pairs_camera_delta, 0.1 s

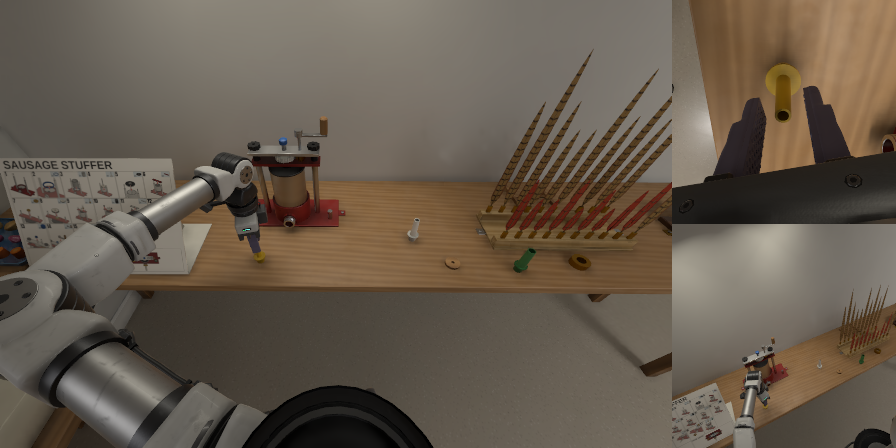R -211 49 717, 0 71 71, -25 -68 69, 30. Base. Camera 616, 0 -71 -70

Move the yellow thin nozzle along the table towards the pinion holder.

position x=+0 y=+7 z=+7 | base forward=+0 left=+0 turn_left=+0.0
